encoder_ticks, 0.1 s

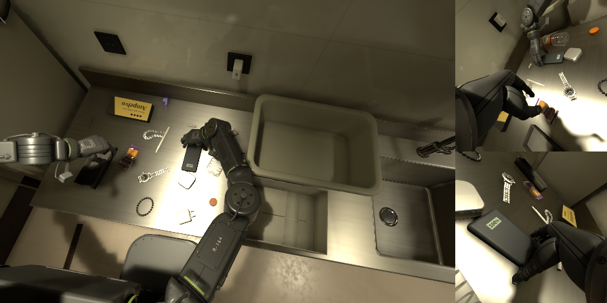R joints 74 28 -93 56 121 -59 -76, 593 -126 818, 0 0 -100, 1 100 0, 81, tips 13 -7 104, 18 86 105, 3 86 105, -10 86 102, -24 85 87. L joints 112 56 -118 130 69 -45 44, 443 120 973, -1 0 -100, -76 65 0, 11, tips 13 -23 104, 13 -56 106, 5 -36 62, -8 -34 55, -18 -33 50. Torso joints 701. Base. Camera 249 -282 1666, 38 2 -92, 16 -99 5
2890,2371,994,2683,3427,1374,1181,81,13,-7,104,18,86,105,3,86,105,-10,86,102,-24,85,87,3326,2681,711,3527,2831,1532,2545,11,13,-23,104,13,-56,106,5,-36,62,-8,-34,55,-18,-33,50,701,0,0,2048

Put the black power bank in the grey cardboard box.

2890,2371,989,2683,3431,1379,1178,81,13,-7,104,18,86,105,3,86,105,-10,86,103,-23,84,87,3327,2682,711,3527,2832,1532,2545,11,13,-23,104,13,-56,106,5,-36,62,-8,-34,55,-18,-33,49,701,0,0,2048
